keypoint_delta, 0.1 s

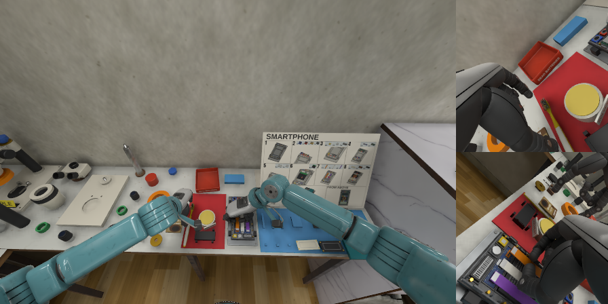R 32 617 274, 0 100 0, -100 0 2, 1, tips 18 35 106, 19 57 108, 6 43 69. L -139 567 288, 0 100 2, -3 2 -100, 49, tips 15 -3 124, 15 -90 125, 6 -44 74. Base. Camera 646, 0 70 72, 100 0 0

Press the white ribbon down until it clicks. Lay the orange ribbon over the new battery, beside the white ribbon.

R499504500495500500504500500t500502499i500498499m500500500 L500500500500500505500500496t500500500i500500500m500500500 B500500500
